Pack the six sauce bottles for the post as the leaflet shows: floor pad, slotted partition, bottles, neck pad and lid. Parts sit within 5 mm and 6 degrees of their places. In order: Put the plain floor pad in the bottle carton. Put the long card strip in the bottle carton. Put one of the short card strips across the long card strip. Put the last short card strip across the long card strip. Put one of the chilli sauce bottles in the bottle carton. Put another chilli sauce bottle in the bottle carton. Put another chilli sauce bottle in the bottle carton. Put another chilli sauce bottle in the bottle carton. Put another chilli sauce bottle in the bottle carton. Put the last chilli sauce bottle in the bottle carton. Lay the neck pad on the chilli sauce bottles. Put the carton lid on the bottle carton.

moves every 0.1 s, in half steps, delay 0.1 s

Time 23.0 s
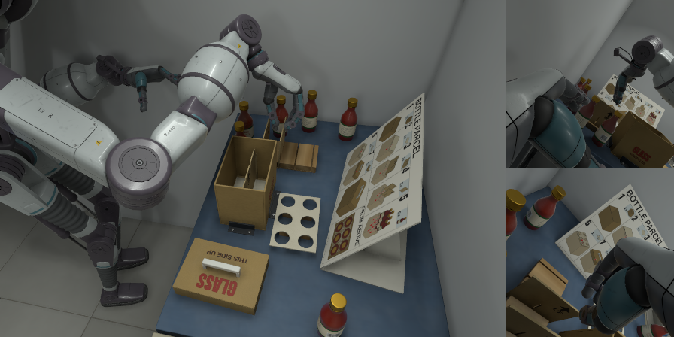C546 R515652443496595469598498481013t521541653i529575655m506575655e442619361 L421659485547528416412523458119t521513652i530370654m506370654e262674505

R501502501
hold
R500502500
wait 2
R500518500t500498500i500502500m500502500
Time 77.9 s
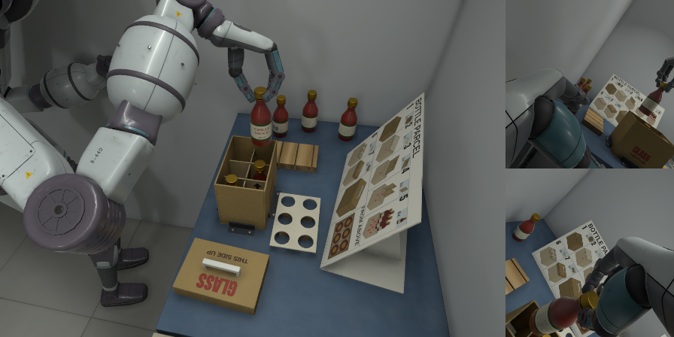C546 R500614418517595472598487514017t522537653i531578654m505570654e427611329 L421659485547528416412523458119t521513652i530370654m506370654e262674505

R504554504
R506554502
R506554502
R501556501e484516491
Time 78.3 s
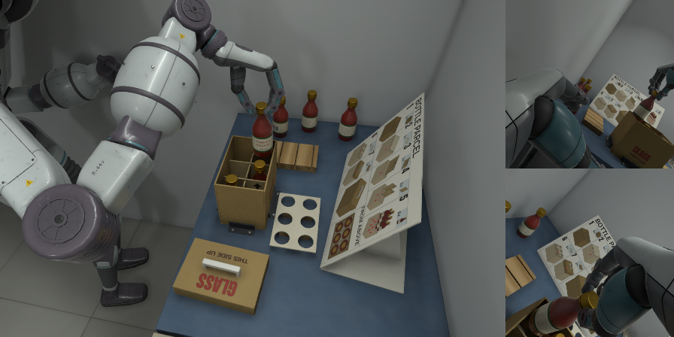C546 R501627419517595473598486514017t522537653i531578654m505570654e423616329 L421659485547528416412523458119t521513652i530370654m506370654e262674505

R499560501501500499500e481516488
R496568499501500496500e472522486
R493576499501500496500e469526486
R493578499501500496500
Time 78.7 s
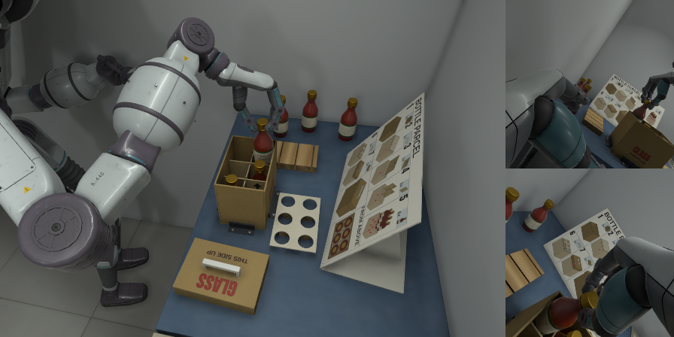C546 R501639419518594473598485514017t522537653i531578654m505570654e419620326 L421659485547528416412523458119t521513652i530370654m506370654e262674505

R496572499501500496500
R497554500
R497534500
R499514501
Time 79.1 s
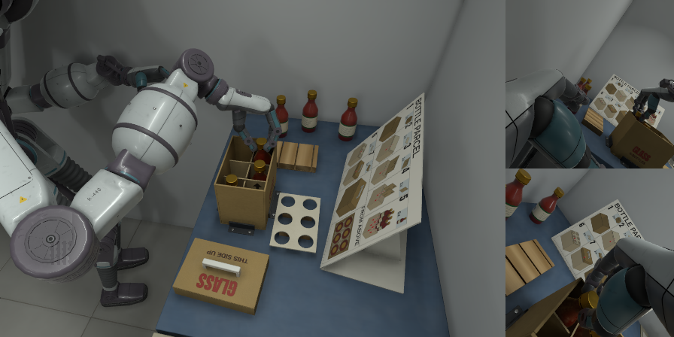C546 R500653419520594473598483513017t522537653i531578654m506570654e414625325 L421659485547528416412523458119t521513652i530370654m506370654e262674505

R499504501
hold
hold
R500500500t502519495i498486496m501495498
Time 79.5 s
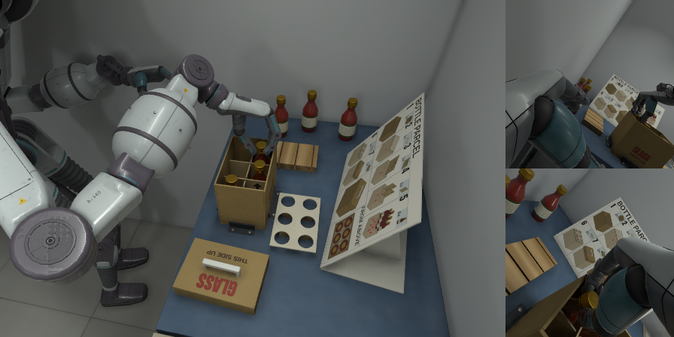C546 R500654419520594473598483514017t522537653i531578654m506570654e414625325 L421659485547528416412523458119t521513652i530370654m506370654e262674505

Rt501507499i499495499m500498499
Rt500499500i501500500m500501500
Ri501501500
Rm500501500
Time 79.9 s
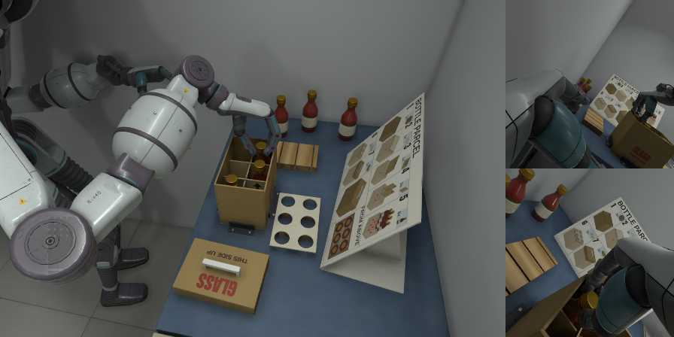C546 R500655419520594474598483514020t522535653i531579655m505571655e414625325 L421659485547528416412523458119t521513652i530370654m506370654e262674505

Rt500500499i500501500m500501500
Rt500498500i500502500m500503500
Rt500496500i499505499m500507500
Rm500510500
